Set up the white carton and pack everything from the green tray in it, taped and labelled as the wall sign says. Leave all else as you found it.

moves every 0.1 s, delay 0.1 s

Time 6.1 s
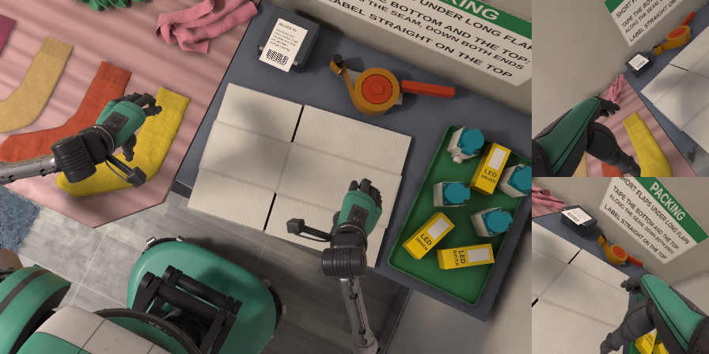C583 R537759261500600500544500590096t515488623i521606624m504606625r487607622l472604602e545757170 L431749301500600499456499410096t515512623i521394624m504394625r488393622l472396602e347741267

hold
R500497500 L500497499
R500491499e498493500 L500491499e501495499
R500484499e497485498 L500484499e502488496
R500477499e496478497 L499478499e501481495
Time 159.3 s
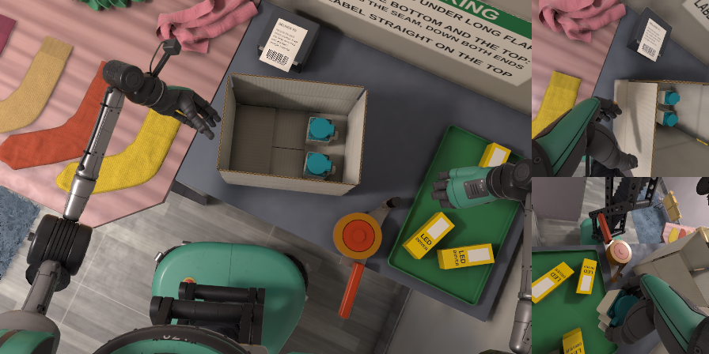C583 R593750272529594517408532478063t515508625i521586625m504585625r487583622l472582609e587689193 L465758306569538439501415448080t515501625i521406625m504406625r487405622l473404607e402724243

R456473520501504501500
R456474520501504501500
R456474520500504501500
R455475520500504501500e492508522
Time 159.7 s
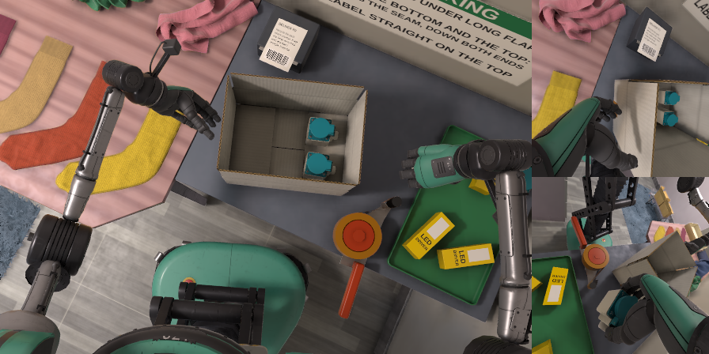C583 R574739280529594516406531484063t515508625i521586625m504585625r487583622l472582609e585692199 L465758306569538439501415447080t515501625i521406625m504406625r487405622l473404607e402724243

R455476521501504501500e491507524
R455476521501504501500
R454478520500504500500
R454478521500504500500
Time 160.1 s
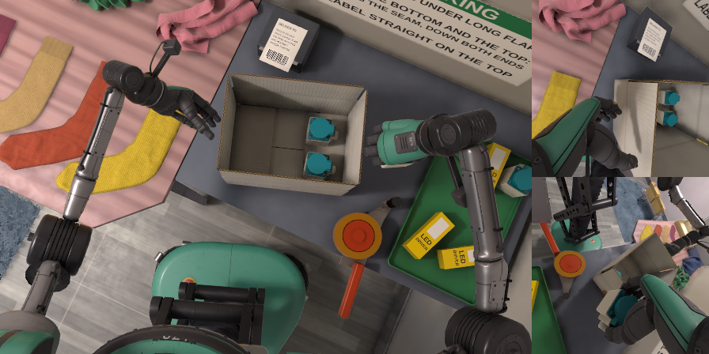C583 R555729289529594515406531490063t515508625i521586625m504585625r487583622l472582609e580696210 L465758306569538439501415447080t515501625i521406625m504406625r487405622l473404607e402724243

R453479521500504500500
R453481521500504500500
R452483521500504500500
R452486522500504500500
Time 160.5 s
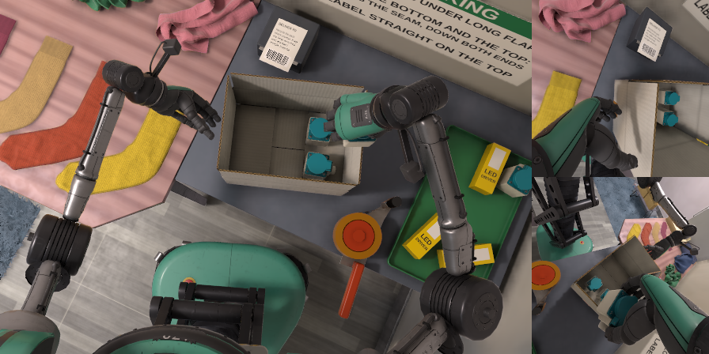C583 R538722297531594513405531494063t515508625i521586625m504585625r487583622l472582609e573697221 L465758306569538439501415447080t515501625i521406625m504406625r487405622l473404607e402724243

R451490522500505500500
R451498523500506500500t499512499
R453507523500506499500
R461521521500505498500
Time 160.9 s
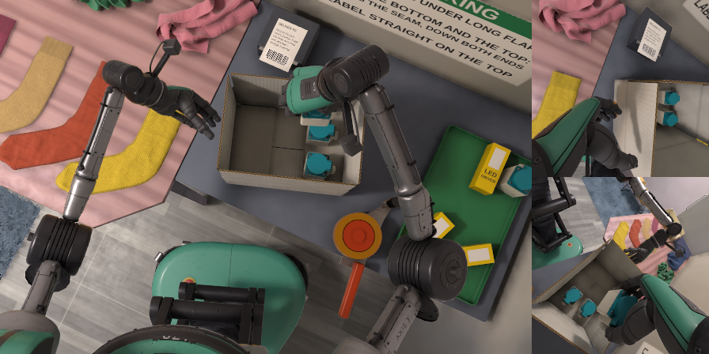C583 R514720308532594509405532503063t515508624i521586625m504585625r487583622l472582609e556697238 L465758306569538439501415447080t515501625i521406625m504406625r487405622l473404607e402724243

R471535517500505499500
R485545509
R496549503500501500500
R501549500
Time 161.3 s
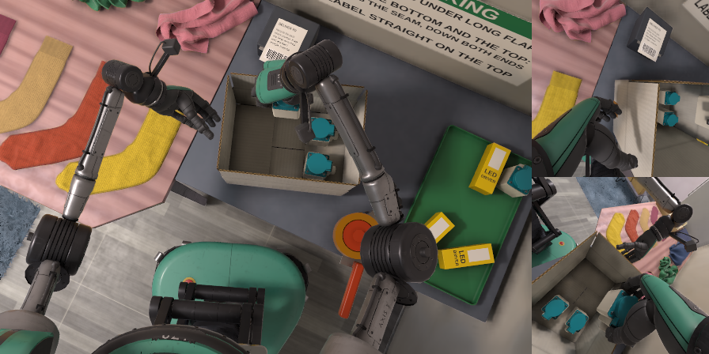C583 R506737313534594506406534507063t515508624i521586625m504585625r487583622l472582609e550703240 L465758306569538439501415448080t515501625i521406625m504406625r487405622l473404607e402724243

R502548499
R501546500
R500544500
R500541500e497510495
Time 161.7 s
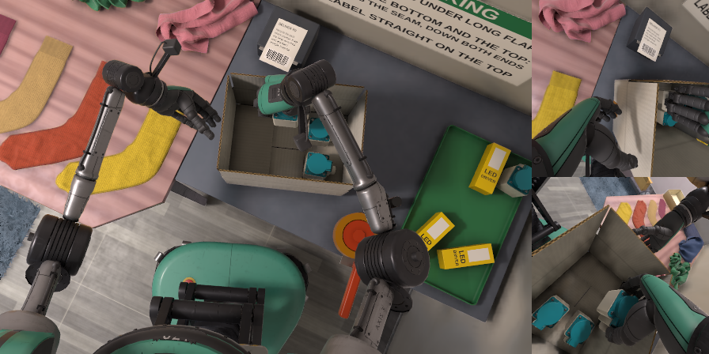C583 R507757313534594506406534507063t515508624i521586625m504585625r487583622l472582609e548710237 L465758306569538439501415447080t515501625i521406625m504406625r487405622l473404607e402724243

R500539500
R500535500
R500533499
R501532500
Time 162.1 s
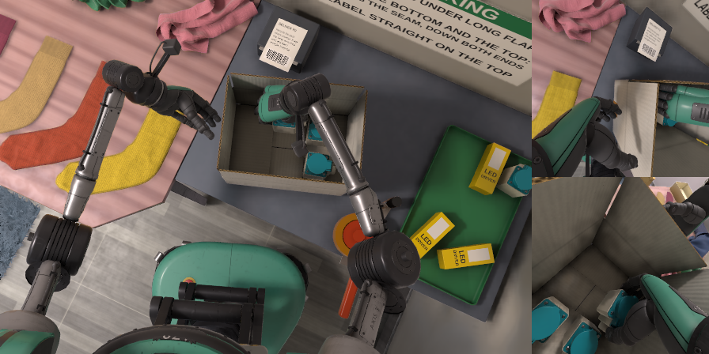C583 R507773313534594506406533507063t515508624i521586625m504585625r487583622l472582609e546713235 L465758306569538439501415447080t515501625i521406625m504406625r487405622l473404607e402724243

R500532500
R500525500
R500517499
R500511499
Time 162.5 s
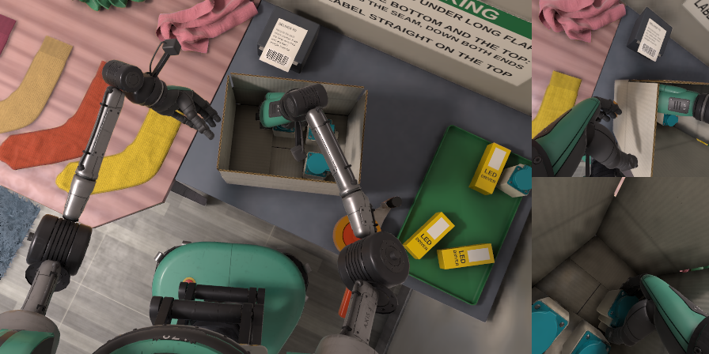C583 R507784313534594506406533507063t515508624i521586625m504585625r487583622l472582609e542716235 L465758306569538439501415447080t515501625i521406625m504406625r487405622l473404607e402724243

R500509499
Rt501512500m500495499r501497499
R500501500
hold
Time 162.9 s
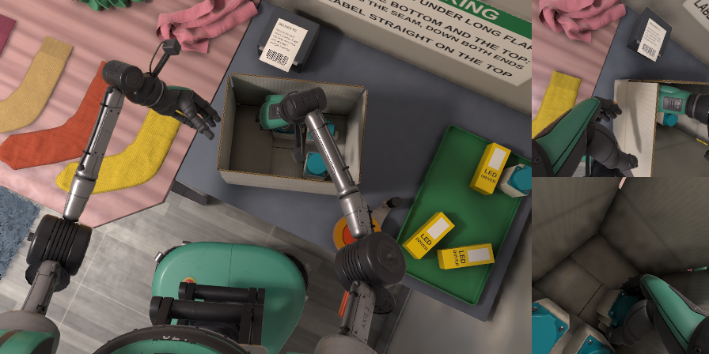C583 R507787313534594507406533507063t515507624i521586625m504585625r488582621l472582609e541717235 L465758306569538439501415447080t515501625i521406625m504406625r487405622l473404607e402724243

hold
Rt500510500i500494500m500497500
Rt500503500i500498500m500499500r500499500
Rt500499500i500501500m500501500r500501500l500501500
Rt500499500i500501500m500501500r500502500l500502500
Rt500499500i500502500m500502500r500503500l500503500
R500500500t500498500i500503500m500503500r500503500l500503500
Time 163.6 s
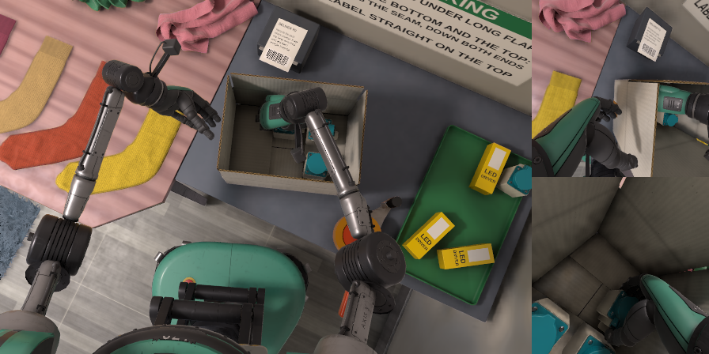C583 R507787313534594507406533507067t515505624i521587625m504586625r488584621l472584609e541717235 L465758306569538439501415447080t515501625i521406625m504406625r487405622l473404607e402724243

Rt500495500i500506500m500507500r500507500l500506500
Rt500494500r500509500l500509498
Rt500497500
Rm500502500l500504498
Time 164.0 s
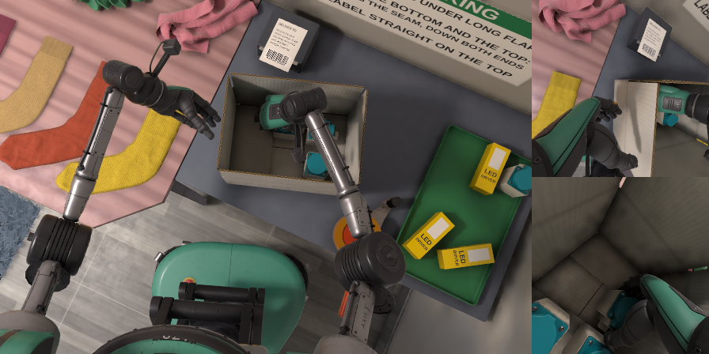C583 R507787313534594507406533507078t515500624i521593626m504592625r488592621l472592608e541717235 L465758306569538439501415447080t515501625i521406625m504406625r487405622l473404607e402724243

R500497500
R500484500
R500468500
R500455500
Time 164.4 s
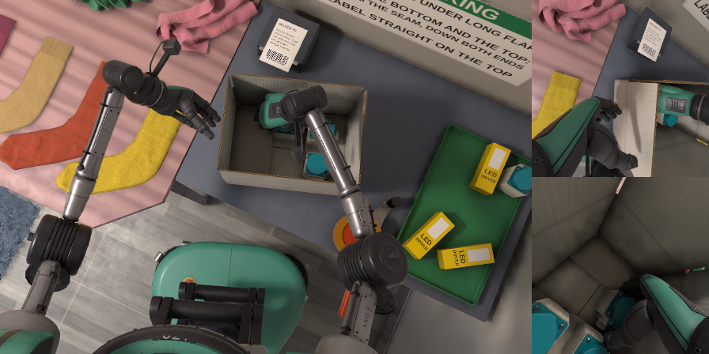C583 R507780313534594507406533507079t515500624i521593625m504594625r488594621l473592608e544716235 L465758306569538439501415448080t515501625i521406625m504406625r487405622l473404607e402724243

R500448500
R500445500
R500445500
R499445500e508480508
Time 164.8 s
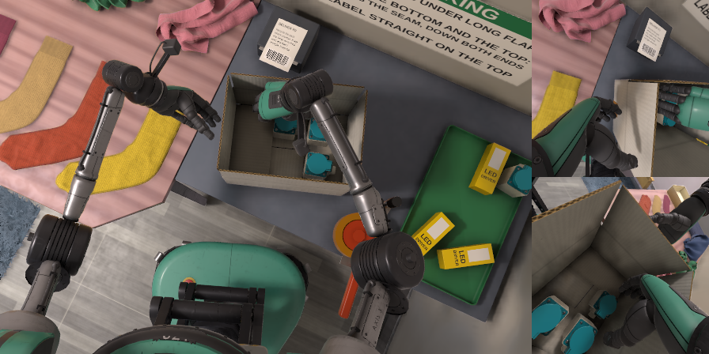C583 R507758313534594507406533507079t515500624i521593625m504594625r488594621l473592608e549710236 L465758306569538439501415448080t515501625i521406625m504406625r487405622l473404607e402724243

R500445500500501500500
R501449498501505501500
R501456496503509502500
R503466495505513503500
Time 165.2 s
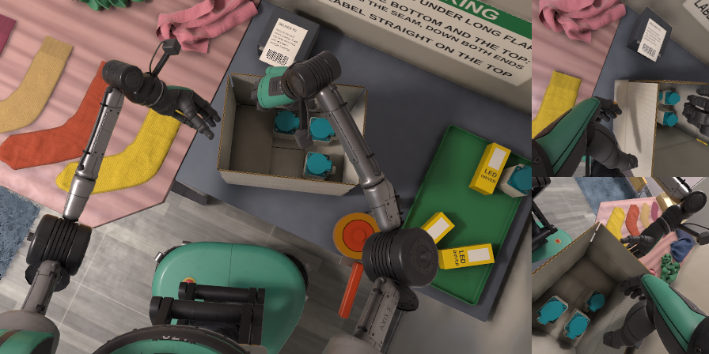C583 R507736312533594507406532514079t515500624i521593625m504594625r488594621l473592608e552703238 L465758306569538439501415448080t515501625i521406625m504406625r487405622l473404607e402724243

R506473494506516504500
R508479494506517505500
R510482494506517505500
R512484494506517505500
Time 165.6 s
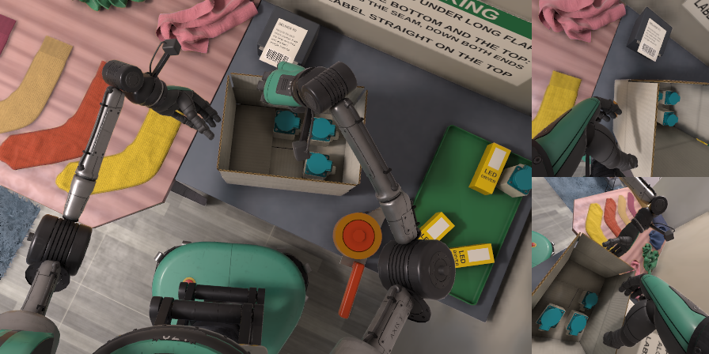C583 R510726310528596508411523539079t515500624i521593625m504594625r488594621l473592608e559703233 L465758306569538439501415448080t515501625i521406625m504406625r487405622l473404607e402724243

R513486494505517505500
R515488495505517506500
R517490495505518506500
R519492495505518505500
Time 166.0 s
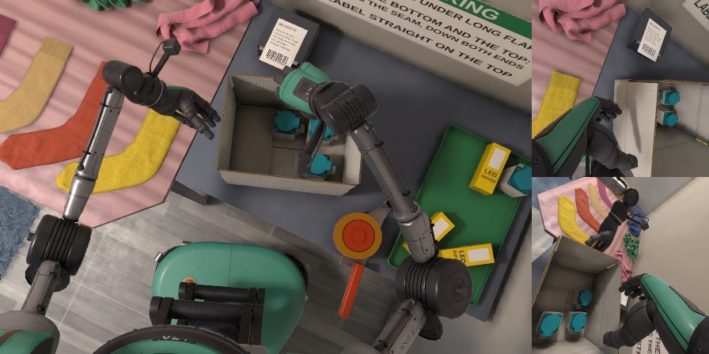C583 R516721307522597509423512562079t515500624i521593625m504594625r488594621l473592608e566704225 L465758306569538439501415448080t515501625i521406625m504406625r487405622l473404607e402724243

R520494495505517505500
R521496496504517505500
R522497496504517506500
R524498496504518506500
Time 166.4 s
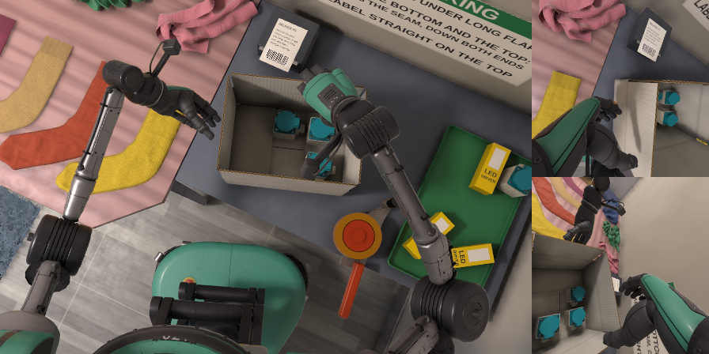C583 R525719306517598511441501581079t515500624i521593625m504594625r488594621l473592608e572704217 L465758306569538439501415448080t515501625i521406625m504406625r487405622l473404607e402724243

R525500495504518506500
R526502495504518505500
R527504495504517505500
R528505496503517505500
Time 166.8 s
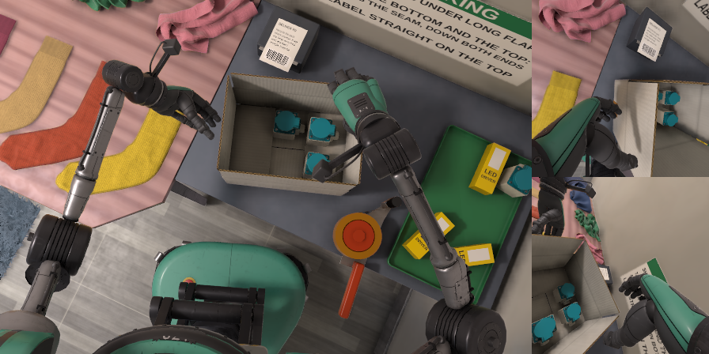C583 R534720304512598513461493592079t515500624i521593625m504594625r488594621l473592608e577704209 L465758306569538439501415448080t515501625i521406625m504406625r487405622l473404607e402724243

R528505496503518506500
R528506496503518506500
R530508495503518505500
R531509495503518505500
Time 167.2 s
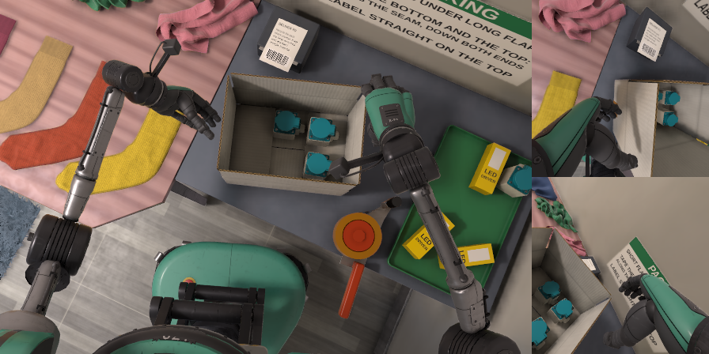C583 R548723302506599515491486599079t515500624i521593625m504594625r488594621l473592608e582701197 L465758306569538439501415448080t515501625i521406625m504406625r487405622l473404607e402724243

R531510495503518505500e508490480
R531510495503518505500
R531511496503518505500
R531512496502518505500
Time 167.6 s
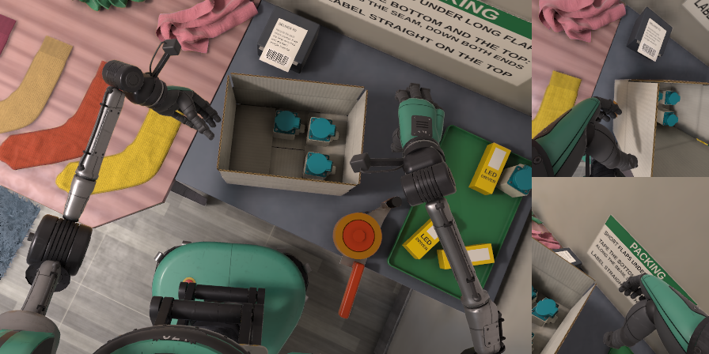C583 R561727301503598518519482596079t515500624i521593625m504594625r488594621l473592608e584698189 L465758306569538439501415447080t515501625i521406625m504406625r487405622l473404607e402724243

R532513495502518505500
R532513494502518505500
R532514494502518505500
R532514494502518505500
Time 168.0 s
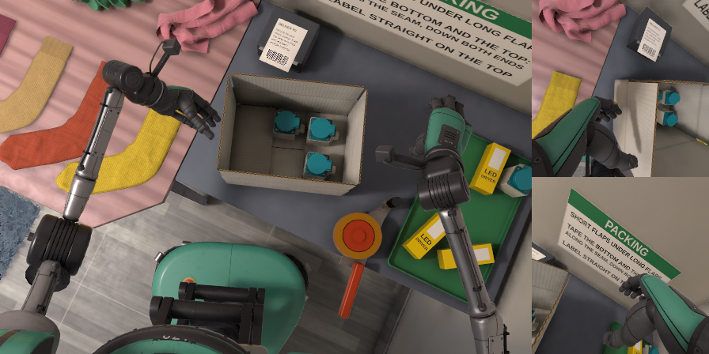C583 R575733299500598521545482587079t515500624i521593625m504594625r488594621l473592608e584699184 L465758306569538439501415447080t515501625i521406625m504406625r487405622l473404607e402724243

R532515495502518504500
R532515495502519504500
R532515494502519504500
R531516493502518504500
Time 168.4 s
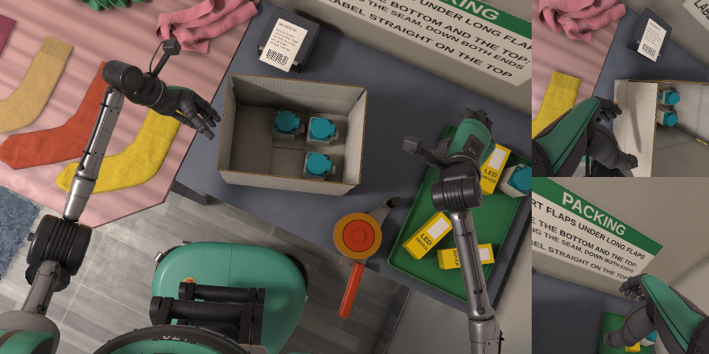C583 R589739297499597524568483571079t515500624i521593625m504594625r488594621l473592608e582704182 L465758306569538439501415447080t515501625i521406625m504406625r487405622l473404607e402724243

R531516493502518504500
R531516494502519504500
R531516494502519504500e495509504
R530516493502518504500
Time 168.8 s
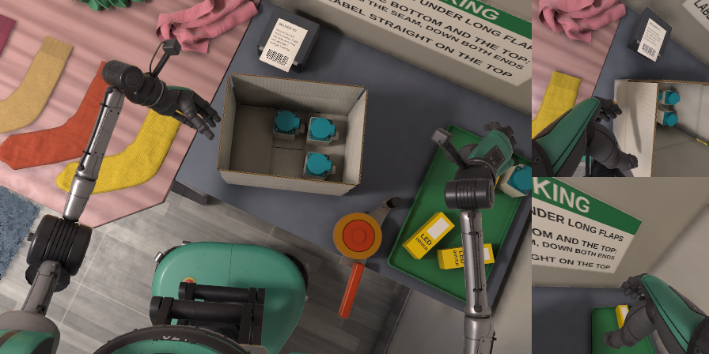C583 R602746294499596527586487549079t515500624i521593625m504594625r488594621l473592608e579709183 L465758306569538439501415447080t515501625i521406625m504406625r487405622l473404607e402724243

R530516493502518504500
R529516493502519504500
R529517492501519503500
R529516492501519503500
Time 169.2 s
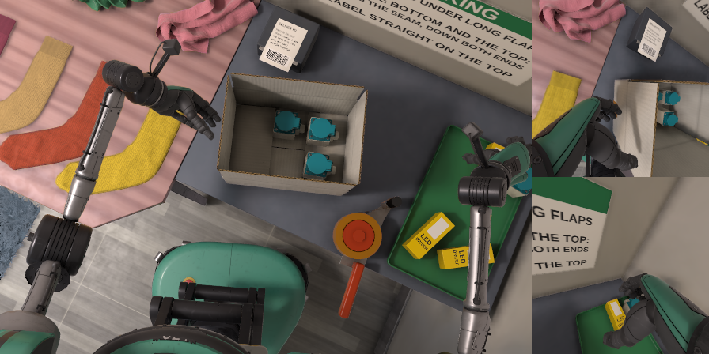C583 R613753292501596530596491527079t515500624i521593625m504594625r488594621l473592608e577713185 L465758306569538439501415447080t515501625i521406625m504406625r487405622l473404607e402724243

R528516493502518503500
R527516492502518503500
R527516491501519503500
R526515491501519503500
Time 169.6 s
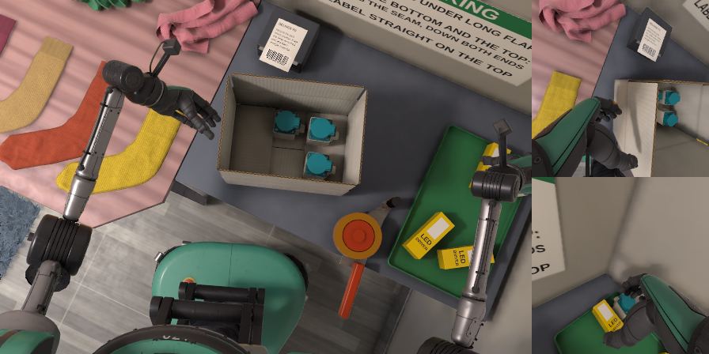C583 R627761288504595531600497496079t515500624i521593625m504594625r488594621l473592608e573717192 L465758306569538439501415447080t515501625i521406625m504406625r487405622l473404607e402724243

R526515491502519502500
R525516491502519502500
R524515491501519502500
R524514491501519502500
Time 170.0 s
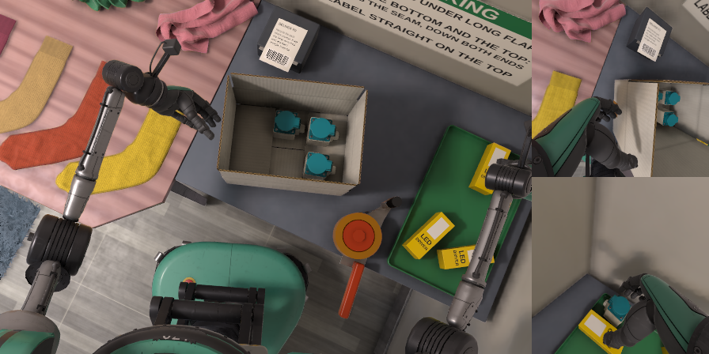C583 R637767285509594532596501472079t515500624i521593625m504594625r488594621l473592608e571718198 L465758306569538439501415447080t515501625i521406625m504406625r487405622l473404607e402724243

R522513491501517502500
R513508494501511501500
hold
R500500499
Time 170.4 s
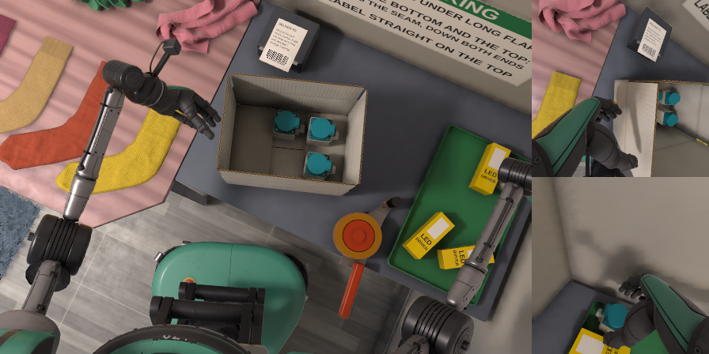C583 R645771282513594531588504453079t515500624i521593625m504594625r488594621l473592608e569716207 L465758306569538439501415448080t515501625i521406625m504406625r487405622l473404607e402724243

hold
Rt500504500i500498500m500497500r500497500l500499500
R500502501500501500500t500506500i500495500m500495500r500495500
R500505501500502500500t500503500i500499500m500499500
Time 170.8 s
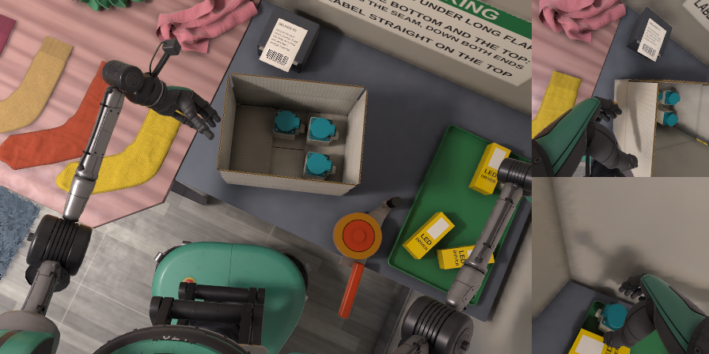C583 R645771282513594531588503453073t515503624i521591625m504591625r488591621l473588609e569716208 L465758306569538439501415447080t515501625i521406625m504406625r487405622l473404607e402724243

R500507500500502500500t500507500i500497500m500498500
R500508500500502500500t500501500m500498500
R501508500t500505500m500498500
R501510500500501500500t500498500
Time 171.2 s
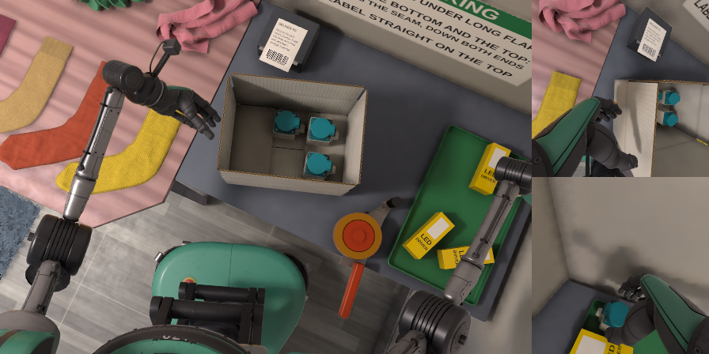C583 R645774282514594530587503450067t515507624i521589625m504589625r488589621l474587610e568716209 L465758306569538439501415447080t515501625i521406625m504406625r487405622l473404607e402724243

R500513499
R499515500
R500515500t500499500
R500514500
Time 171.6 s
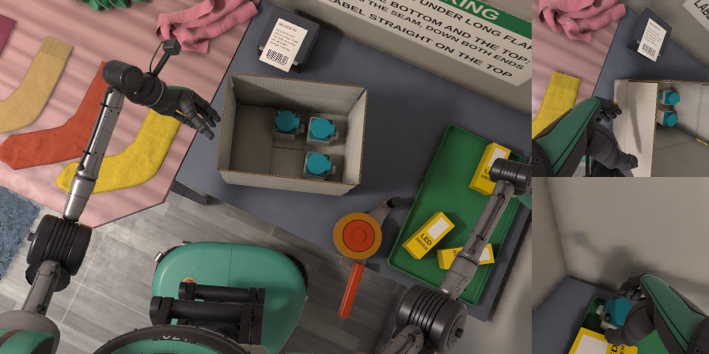C583 R645781282514594530586504450068t515505624i521588625m504589625r488589621l474587610e566716213 L465758306569538439501415447080t515501625i521406625m504406625r487405622l473404607e402724243

R500509500
hold
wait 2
Rt500506500i500495500m500495500r500495500l499499500
Rl499499500
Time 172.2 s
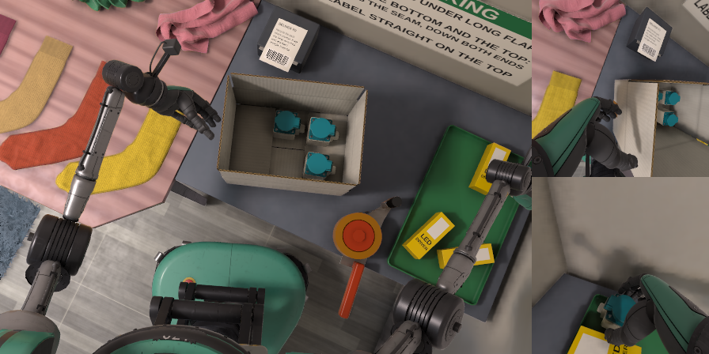C583 R645783282514594530586503450068t515505624i521588625m504589625r488589621l474587610e566716214 L465758306569538439501415447080t515501625i521406625m504406625r487405622l473404607e402724243

Ri500495500m500495500r500495500l499500499
Rt500505500i500495500m500495500r500495500l499502499
Rt500504500i500495500m500495500r500495500l499503498
Rt500504500i500495500m500495500r500495500l499504498
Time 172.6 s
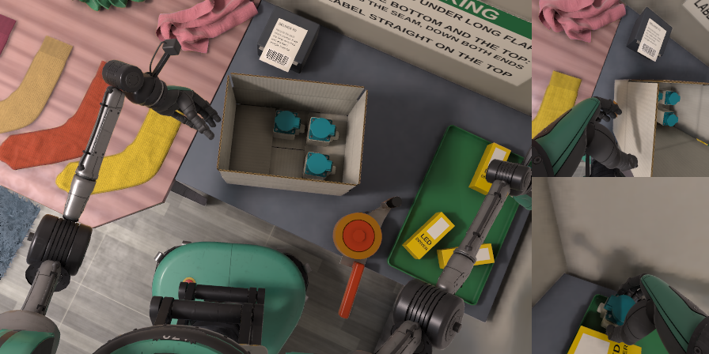C583 R645783282514594530586503450055t515512624i521582625m504582625r488582621l473582611e566716214 L465758306569538439501415447080t515501625i521406625m504406625r487405622l473404607e402724243

Rt500499500i500501500m500499500r500495500l499508498
Rt500505500i500498500
Rt500511499i500496499m500499499r500499500
Rt500515498i500493499m500497499r500499500
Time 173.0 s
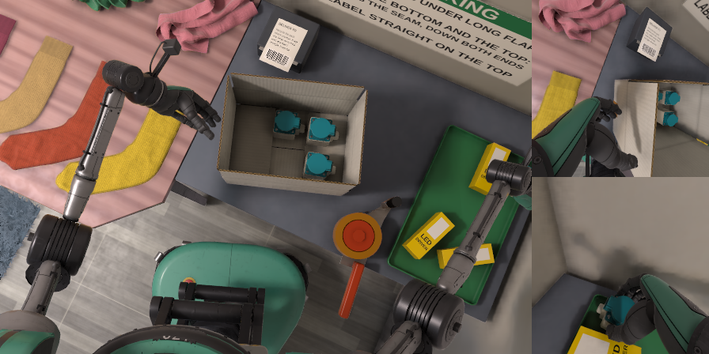C583 R645783282514594530586503450053t515512624i521580626m504580625r488578621l473589609e566716214 L465758306569538439501415447080t515501625i521406625m504406625r487405622l473404607e402724243

R500497500r500498500
R500491500i500492500m500496500
R500483500
R500476499
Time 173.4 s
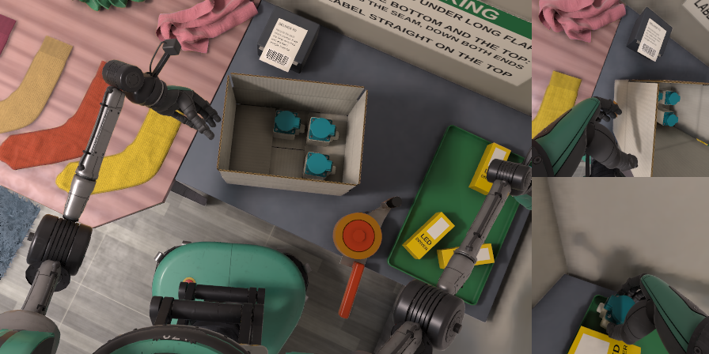C583 R645781282514594530586503450051t516514624i521580625m504580625r488579622l472590609e567716213 L465758306569538439501415448080t515501625i521406625m504406625r487405622l473404607e402724243

R500472499t500513499i500492499e509497488
R500471500
R499477500
R499489500500500500500
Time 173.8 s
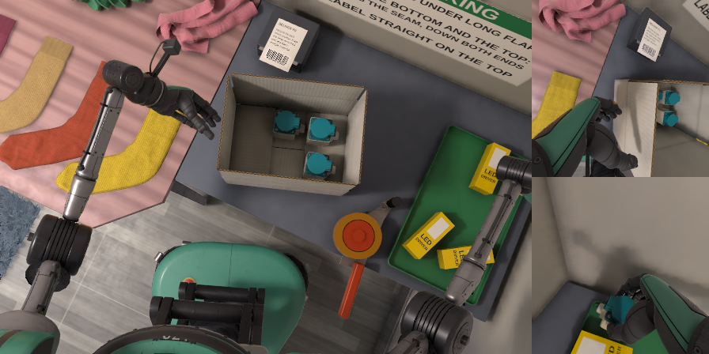C583 R645770282514594530586503450051t515513624i521579625m504580625r488579622l472590609e570715208 L465758306569538439501415447080t515501625i521406625m504406625r487405622l473404607e402724243

hold
hold
hold
R490491497500492500500
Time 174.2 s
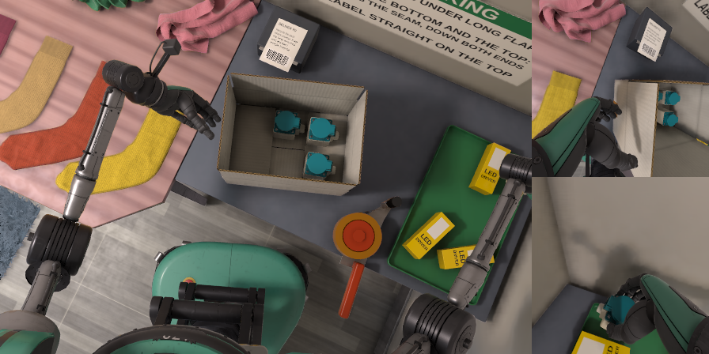C583 R645769282514594530586503450051t515513624i521580625m504580625r488579622l472590609e570715208 L465758306569538439501415448080t515501625i521406625m504406625r487405622l473404607e402724243

R479483493500485501500
R473480491500481501500
R471480493500480501500
R470481494500480501500
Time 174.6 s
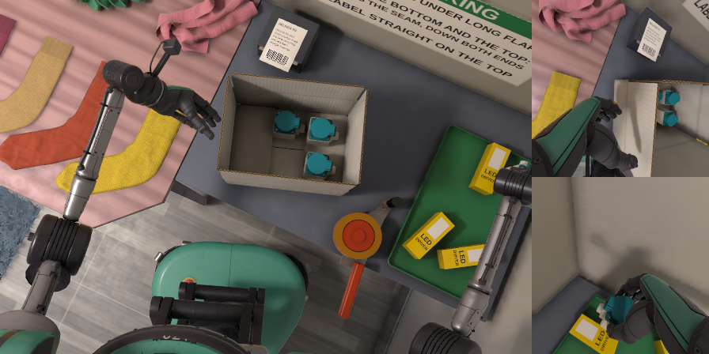C583 R634761279506594533596504473051t515513624i521580625m504580625r488579622l472590609e573717192 L465758306569538439501415447080t515501625i521406625m504406625r487405622l473404607e402724243

R470481496500480501500e507494466
R469481497500480502500e506493470
R468481497500480502500e504494474
R468481497501480501500e501496477
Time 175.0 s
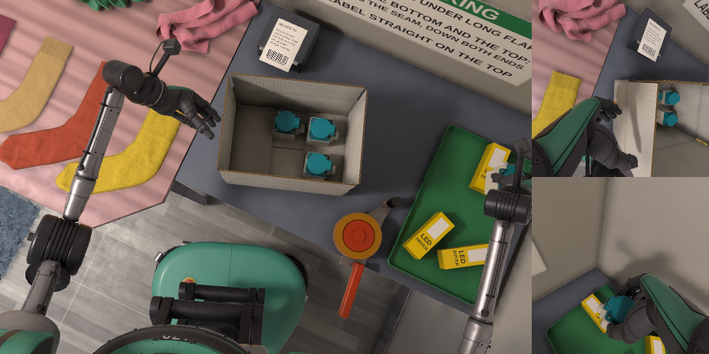C583 R621754278495594533600505501051t515513624i521579625m504580625r488579622l472590609e576715179 L465758306569538439501415448080t515501625i521406625m504406625r487405622l473404607e402724243

R468481498501480501500e500497479
R467482499500481501500e500497483
R467483500500481501500e500497486
R467482501501481501500e499497488
